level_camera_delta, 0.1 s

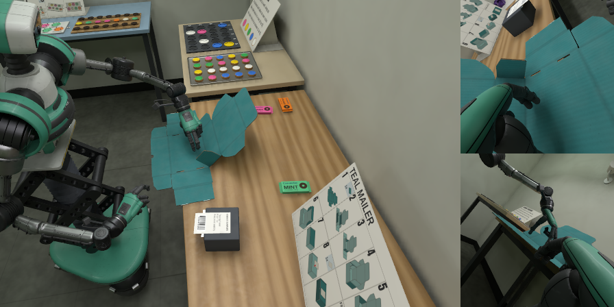R -364 936 707, 30 69 66, 29 -72 62, 76, tips 15 1 124, 24 92 126, 6 92 125, -10 40 66, -21 39 59. L -193 873 969, 5 100 3, -47 0 88, 85, tips 15 3 125, 24 -96 126, 6 -97 125, -9 -41 66, -22 -39 60. Base. Camera 1706, -2 70 71, 100 3 0

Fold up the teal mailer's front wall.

R493526537512496494500t500501500i500501499m500500500l500500500 L505503510501518499499t500500500i500500500m500500500r500500500l500500500
